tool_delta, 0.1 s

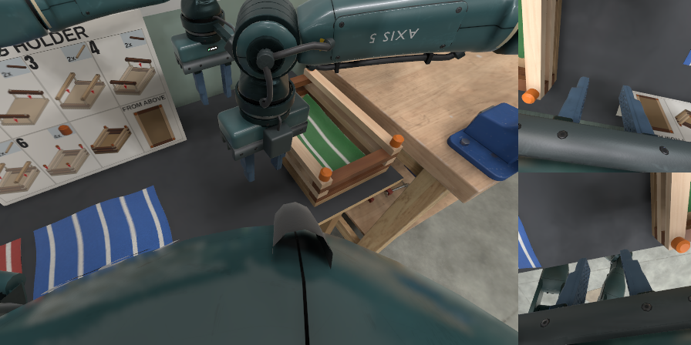R 6 333 249, -1 100 0, 88 1 48, 40. L -90 333 436, 0 100 -1, -88 -1 -48, 40. Base. Head 7 55. Camera 504, 0 81 58, 100 0 0

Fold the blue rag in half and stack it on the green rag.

R500499500500500500500 L500501500500500500500 B471533500 E500500
